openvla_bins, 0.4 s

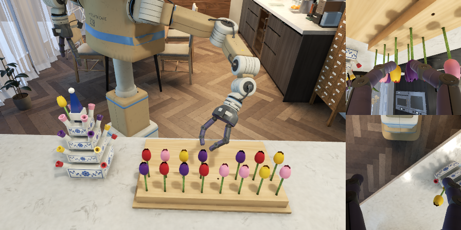R -439 -244 1004, 0 82 57, 73 39 -56, 126, tips 0 -74 146, 0 74 147. L 122 102 811, -53 85 -2, 70 42 -57, 22, tips 0 19 146, 0 -19 147. Base. Camera 714, 0 -82 -57

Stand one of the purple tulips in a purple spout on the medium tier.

128 128 128 128 128 128 255 128 128 128 128 128 128 117 171 124 124 122 125 44 128 128 128 128 128 128 128 128 128
